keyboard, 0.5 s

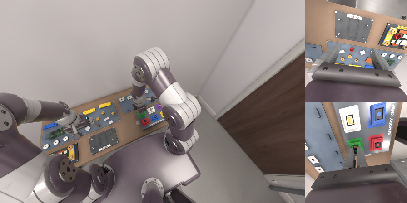R -82 677 354, 0 100 0, 43 0 -90, 11. L -366 579 188, 0 100 0, -90 0 -43, 94. Base. Camera 743, 0 84 55, 100 0 0

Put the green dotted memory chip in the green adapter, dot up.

R> d1 f7 x2
